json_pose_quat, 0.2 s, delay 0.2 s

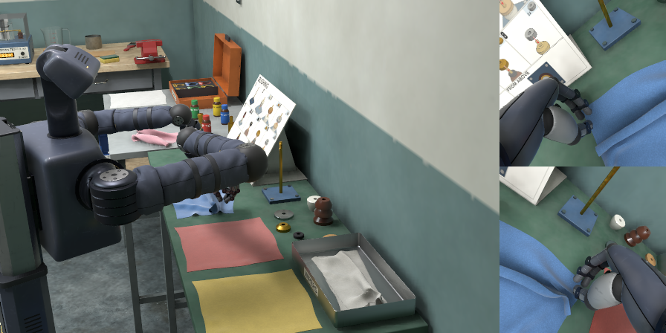R 510 35 46, -4 5 -100, 92 -39 -6, 2, tips 16 38 123, 23 55 125, 6 55 124, -10 40 65, -21 39 59. L 596 223 42, -7 -1 -100, -92 39 6, 6, tips 15 -36 124, 23 -57 125, 6 -56 125, -10 -40 66, -22 -39 59. Base. Camera -426 -1423 843, 54 76 -37, 81 -59 -2
{"right": {"position": [0.510, 0.035, 0.046], "rotation": [0.034, -0.833, -0.552, 0.001], "gripper": 0.002, "thumb": [0.016, 0.038, 0.123], "index": [0.023, 0.055, 0.125], "middle": [0.006, 0.055, 0.124], "ring": [-0.010, 0.040, 0.065], "little": [-0.021, 0.039, 0.059]}, "left": {"position": [0.596, 0.223, 0.042], "rotation": [0.031, 0.553, -0.833, -0.015], "gripper": 0.006, "thumb": [0.015, -0.036, 0.124], "index": [0.023, -0.057, 0.125], "middle": [0.006, -0.056, 0.125], "ring": [-0.010, -0.040, 0.066], "little": [-0.022, -0.039, 0.059]}, "base": [0.000, 0.000, 0.000]}

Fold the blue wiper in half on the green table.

{"right": {"position": [0.514, 0.034, 0.044], "rotation": [0.033, -0.833, -0.553, -0.002], "gripper": 0.007, "thumb": [0.015, 0.036, 0.124], "index": [0.024, 0.057, 0.125], "middle": [0.006, 0.058, 0.125], "ring": [-0.010, 0.040, 0.066], "little": [-0.021, 0.039, 0.060]}, "left": {"position": [0.602, 0.220, 0.041], "rotation": [0.030, 0.552, -0.833, -0.014], "gripper": 0.004, "middle": [0.007, -0.057, 0.125], "ring": [-0.010, -0.040, 0.065], "little": [-0.021, -0.039, 0.059]}}
